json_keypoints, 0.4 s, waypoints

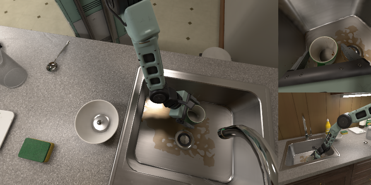R 887 -36 76, 62 47 -63, 61 -79 0, 104. Camera 897 -307 753, -32 18 -93, 55 84 -3
{"arm": {"points": [812.3, -92.1, 151.2, 848.9, 13.5, 75.3, 924.1, -85.0, 75.7]}}

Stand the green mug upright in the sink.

{"arm": {"points": [784.6, -113.1, 227.6, 820.9, -7.5, 151.6, 896.2, -106.0, 151.8]}}
